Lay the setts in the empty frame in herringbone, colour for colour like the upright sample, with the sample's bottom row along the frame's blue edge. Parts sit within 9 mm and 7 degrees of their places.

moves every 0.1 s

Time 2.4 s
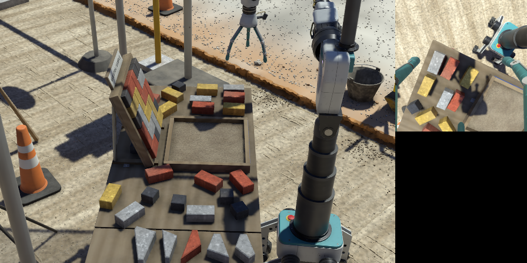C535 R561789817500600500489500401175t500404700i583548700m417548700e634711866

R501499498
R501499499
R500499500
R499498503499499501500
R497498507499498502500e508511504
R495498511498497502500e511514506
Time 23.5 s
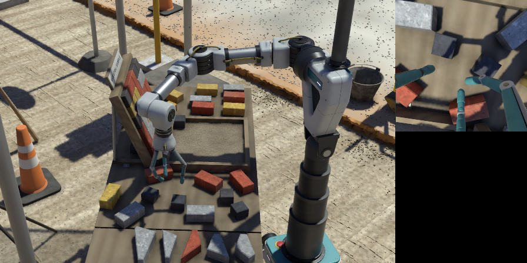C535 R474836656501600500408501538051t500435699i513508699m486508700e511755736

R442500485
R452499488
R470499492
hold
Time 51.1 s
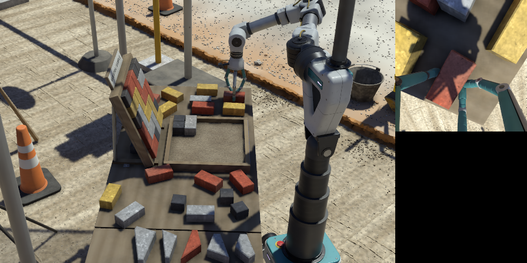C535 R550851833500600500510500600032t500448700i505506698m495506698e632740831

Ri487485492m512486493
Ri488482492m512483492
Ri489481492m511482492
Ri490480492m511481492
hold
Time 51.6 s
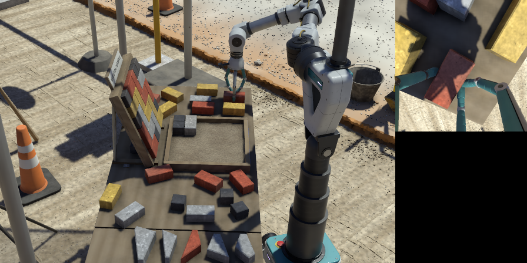C535 R550851834500600500510500600031t500445700i505502698m495502698e632740831

hold
R500487498
R500474497
R499455495e508492497
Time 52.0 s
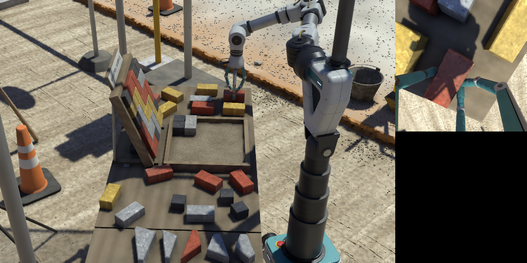C535 R550847833500600500510500600031t500444700i505501698m495501698e633740831

R497443489e507492497
R488446474501500500500
R479458457502499499500
R471475442502498499500
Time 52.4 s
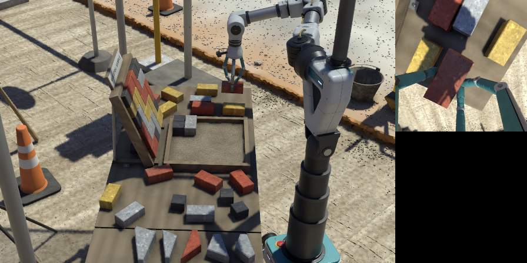C535 R546831825500600502509498600031t500444700i505501698m495501698e634736830

R467487435502498499500e455504511
R467494433502498500500e448509510
R467496432502498500500e442512509
R467497432e437513506
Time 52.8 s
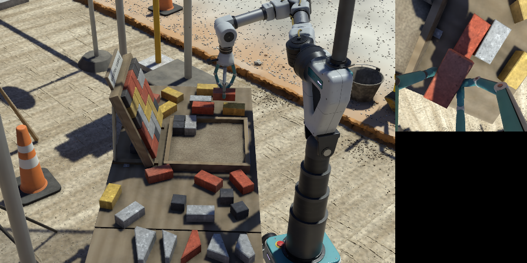C535 R535830804500600505507495600031t500444700i505501698m495501698e618738834

R467497431501498500500
R467497432501498500500
R468496434501497500500
R472496440
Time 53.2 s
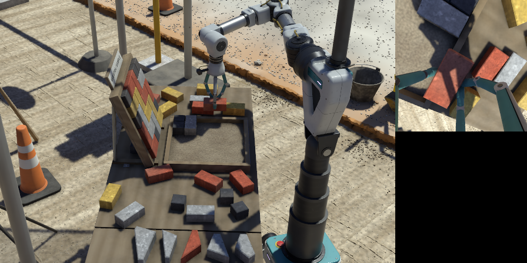C535 R524829783501600507504493600031t500444700i505501698m495501698e594742834

R477496449501498501500
R486497466
hold
R499497494
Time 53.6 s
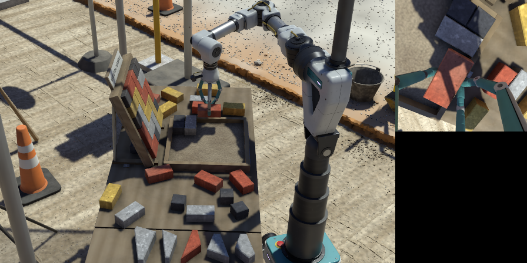C535 R519829772500600508503492600031t500444700i505501698m495501698e579746831

R501497499
hold
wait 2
R502497499500500500500
R503497500
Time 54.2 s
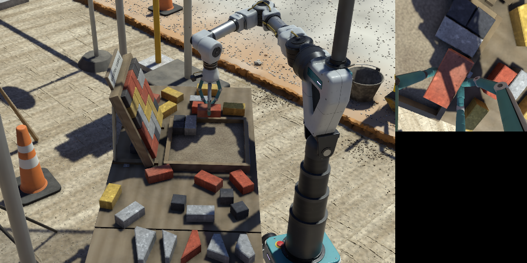C535 R519829772500600508503492600031t500444700i505501698m495501698e579746831

R503497500
R503497500
hold
hold
hold
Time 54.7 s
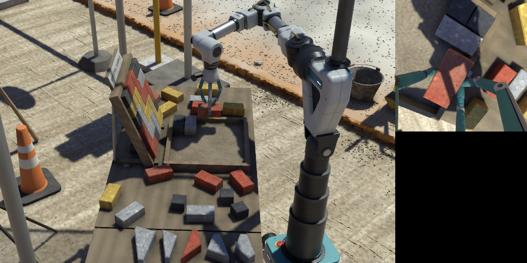C535 R519829772500600508503492600031t500444700i505501698m495501698e579745831

R501510498500501500500
R501523497501501500500
R501531498
R500531499
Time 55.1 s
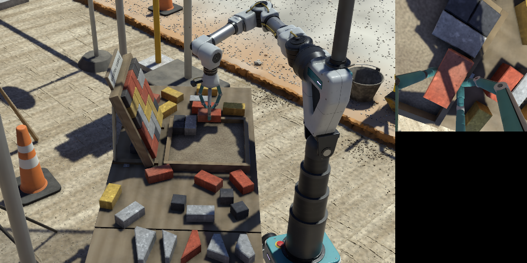C535 R519837772500600509504491600031t500444700i505501698m495501698e577746830

R498525502
R497521504
R497515504
R499510501
